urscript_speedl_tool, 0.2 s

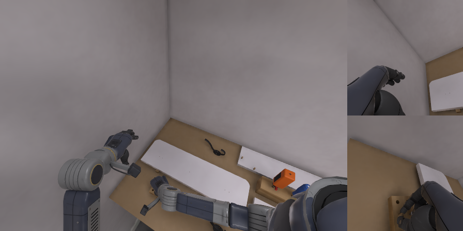R -81 811 253, 0 100 0, -53 0 85, 0, tips 15 36 124, 16 56 125, 7 44 70, -10 40 62, -21 40 56. L -162 493 296, 4 97 26, -14 26 -96, 96, tips 15 12 123, 21 -106 124, 4 -106 125, -13 -107 122, -28 -104 102. Base. Camera 1708, 0 71 70, 100 0 0

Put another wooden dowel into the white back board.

speedl(in_tool([0.000, 0.000, 0.000, 0.00, 0.00, 0.00]), a=5) # right
rq_move(255) # right
set_thumb([0.000, 0.000, 0.000]) # right
set_index([0.000, 0.000, 0.000]) # right
set_middle([0.000, 0.000, 0.000]) # right
set_ring([0.000, 0.000, 0.000]) # right
set_little([0.000, 0.000, 0.000]) # right
speedl(in_tool([0.000, 0.000, 0.000, 0.00, 0.00, 0.00]), a=5) # left
rq_move(0) # left
set_thumb([0.000, 0.000, 0.000]) # left
set_index([0.000, 0.000, 0.000]) # left
set_middle([0.000, 0.000, 0.000]) # left
set_ring([0.000, 0.000, 0.000]) # left
set_little([0.000, 0.000, 0.000]) # left
set_base([0.000, 0.000, 0.00])
